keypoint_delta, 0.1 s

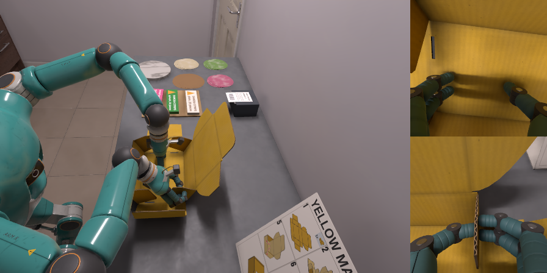R -18 687 438, 64 77 8, 12 0 -99, 0, tips 0 -9 127, 12 6 130, -12 6 131. L -108 719 581, 0 100 1, 15 1 -99, 76, tips 0 47 145, 12 -45 147, -12 -46 147. Base. Camera 1537, 5 69 72, 100 -8 0

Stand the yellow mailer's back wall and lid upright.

R504501503480515496479515486t500512493i500489494m500488492 L502513503497499510501502481t500499500i500501501m500508500 B500500500
